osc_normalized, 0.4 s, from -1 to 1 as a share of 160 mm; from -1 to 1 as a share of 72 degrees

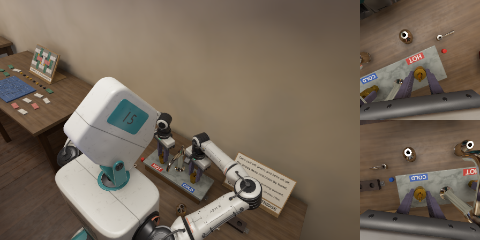R 452 -95 955, 0 0 -100, 19 98 0, 40. L 437 108 954, 0 0 -100, 19 98 0, 40. Base. Camera -149 -398 1886, 62 44 -65, 63 -77 7

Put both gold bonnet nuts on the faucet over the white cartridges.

[0.001, 0.004, -0.036, 0.000, 0.000, 0.000, 0.53, 0.003, 0.000, -0.033, 0.000, 0.000, 0.000, 0.53, 0.000, 0.000, 0.000]
